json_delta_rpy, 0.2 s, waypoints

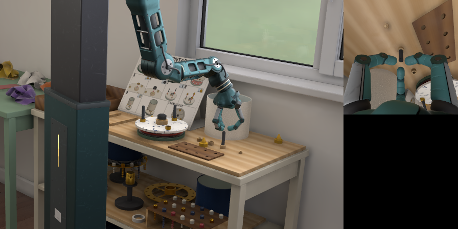R 491 8 866, -1 0 -100, -71 71 0, 21, tips 0 -19 137, 16 9 136, -16 9 136. Base. Camera -869 -1530 1449, 57 78 -25, 82 -57 6

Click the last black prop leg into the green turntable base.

{"arm": {"position": {"x": -0.2, "y": 0.0, "z": -3.5}, "rotation": {"roll": 0.0, "pitch": -0.1, "yaw": 0.0}, "thumb": {"thumb_x": 0.0, "thumb_y": 0.1, "thumb_z": -0.8}, "index": {"index_x": 0.6, "index_y": 0.5, "index_z": -0.1}, "middle": {"middle_x": -0.3, "middle_y": 0.2, "middle_z": -0.2}}}
